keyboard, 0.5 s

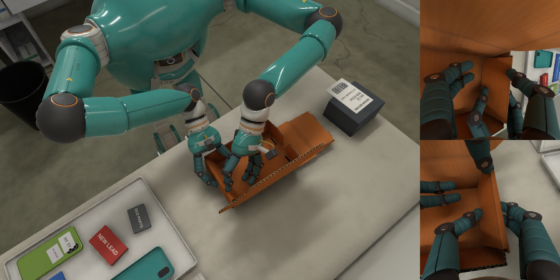R -13 757 326, 32 69 -65, -90 0 -44, 20, tips 0 -20 144, 12 17 146, -12 17 146. L 39 726 301, -19 81 -56, -71 -50 -49, 56, tips 0 37 145, 12 -36 146, -12 -35 146. Base. Camera 794, -4 86 51, 100 5 0

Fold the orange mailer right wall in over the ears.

R> a2 r6 s2 k2 q4 l1 x15 L> s1 k1 x4
